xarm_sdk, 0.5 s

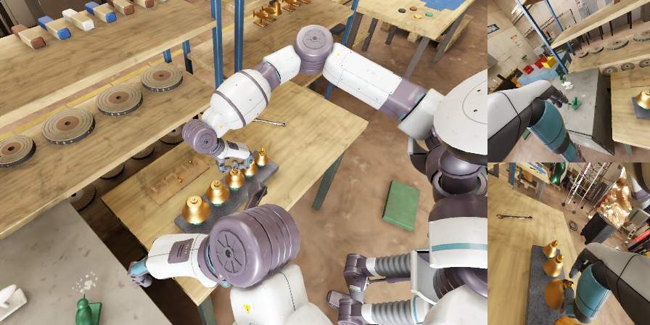R 678 -80 142, -1 1 -100, -81 -59 0, 12, tips 24 35 133, 26 81 135, 9 54 89. L 594 399 437, 0 -1 -100, -97 -24 0, 119, tips 21 14 152, 30 -130 154, 6 -130 154. Base. Camera 445 544 992, 20 -61 -77, -94 -34 3
right.set_servo_cartesian([678.3, -80.1, 141.6, -179.9, 0.8, -54.1])
right.set_gripper_position(85)
right.move_thumb(24.0, 35.1, 132.8)
right.move_index(25.8, 81.2, 135.3)
right.move_middle(8.8, 53.6, 89.0)
left.set_servo_cartesian([593.8, 398.9, 437.3, -179.9, -0.5, -75.9])
left.set_gripper_position(850)
left.move_thumb(21.5, 13.7, 151.9)
left.move_index(29.9, -129.6, 153.6)
left.move_middle(5.8, -130.1, 154.5)
base.move(0.0, 0.0, 0.0)

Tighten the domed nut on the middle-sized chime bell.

right.set_servo_cartesian([678.3, -81.6, 141.9, -180.1, -0.3, -3.3])
right.set_gripper_position(73)
right.move_thumb(24.0, 36.5, 133.6)
right.move_index(26.0, 80.1, 135.2)
right.move_middle(8.8, 54.7, 92.0)
left.set_servo_cartesian([593.5, 398.6, 437.2, -179.9, -0.5, -75.9])
base.move(0.0, -0.1, 0.0)
